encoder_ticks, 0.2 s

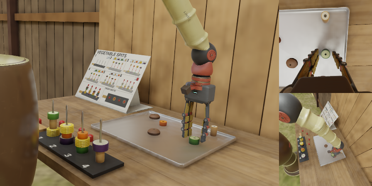R joints 21 50 34 57 1 39 -21, 679 -250 39, 0 1 -100, -1 -100 -1, 53. Torso joints 377. Base. Camera -137 -728 372, 72 66 -21, 69 -73 5
2290,2614,2435,2700,2055,2491,1806,53,377,0,0,2048

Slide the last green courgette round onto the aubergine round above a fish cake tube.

2290,2623,2437,2696,2055,2481,1804,53,377,0,0,2048
